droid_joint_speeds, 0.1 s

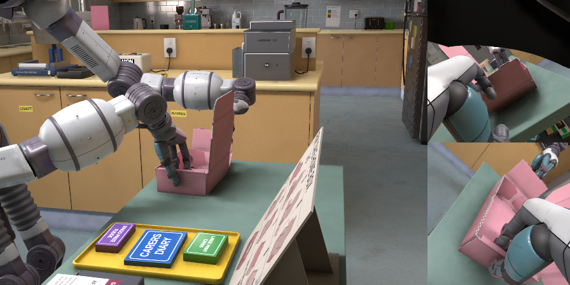R joints 25 26 -28 114 46 -74 -44, 548 -60 826, 21 -5 -98, 22 98 0, 4, tips 21 40 153, 31 63 154, 5 65 153. L joints 41 33 -19 67 105 -96 -95, 633 262 840, -8 -51 -86, 15 84 -52, 31, tips 24 -23 135, 24 -94 137, 9 -54 93. Torso joints 540. Base. Camera 820 -1329 1269, -13 96 -26, 99 13 -2

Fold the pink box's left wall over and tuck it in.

[0.00, 0.00, 0.00, 0.01, 0.00, 0.00, 0.00, 1.00, 0.000, 0.000, 0.000, 0.000, 0.000, 0.000, 0.000, 0.000, 0.000, -0.01, 0.00, 0.00, 0.01, 0.00, 0.00, 0.01, 0.74, 0.000, 0.000, 0.000, 0.000, 0.000, 0.000, 0.000, 0.000, 0.000, 0.000, 0.000, 0.000, 0.00]
